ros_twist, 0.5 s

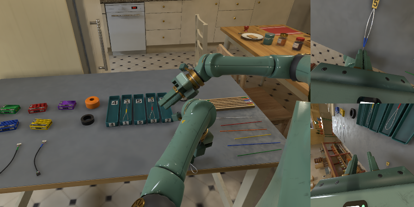R 493 -271 139, 53 56 -63, -11 -69 -71, 30. L 346 -193 13, 5 -4 -100, -58 -82 0, 2. Camera 191 228 556, 46 -67 -58, -83 -56 -2

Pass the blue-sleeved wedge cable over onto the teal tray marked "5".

right_twist: {linear: {x: 0.000, y: 0.002, z: 0.001}, angular: {x: 0.00, y: 0.00, z: 0.00}}
right_gripper: {position: 0.030}
left_twist: {linear: {x: 0.009, y: 0.006, z: 0.086}, angular: {x: -0.30, y: 0.13, z: 0.18}}
left_gripper: {position: 0.003}
